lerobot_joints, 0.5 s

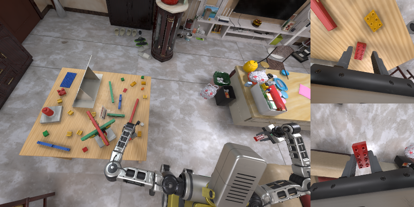R joints 125 66 -106 86 -77 107 -100, 430 -410 345, 0 1 -100, 87 50 0, 30. L joints 103 94 -120 99 86 -73 143, 326 508 82, 0 0 -100, -69 -72 0, 48. Torso joints 374. Base. Camera 65 392 1174, 48 -2 -88, 17 -98 12
{"right_j1.pos": 125.4, "right_j2.pos": 66.0, "right_j3.pos": -106.2, "right_j4.pos": 86.1, "right_j5.pos": -76.5, "right_j6.pos": 107.3, "right_j7.pos": -99.7, "right_grip.pos": 28, "left_j1.pos": 103.0, "left_j2.pos": 93.5, "left_j3.pos": -120.5, "left_j4.pos": 99.4, "left_j5.pos": 86.4, "left_j6.pos": -72.9, "left_j7.pos": 143.0, "left_grip.pos": 44, "t1.pos": 373.7, "forward.pos": 0.0, "left.pos": 0.0, "turn_left.pos": 0.0}

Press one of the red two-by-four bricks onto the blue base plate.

{"right_j1.pos": 125.5, "right_j2.pos": 66.0, "right_j3.pos": -106.2, "right_j4.pos": 86.0, "right_j5.pos": -76.5, "right_j6.pos": 107.3, "right_j7.pos": -99.7, "right_grip.pos": 0, "left_j1.pos": 99.0, "left_j2.pos": 94.6, "left_j3.pos": -123.4, "left_j4.pos": 96.4, "left_j5.pos": 86.3, "left_j6.pos": -65.8, "left_j7.pos": 138.6, "left_grip.pos": 44, "t1.pos": 373.7, "forward.pos": -0.1, "left.pos": 0.0, "turn_left.pos": 0.0}
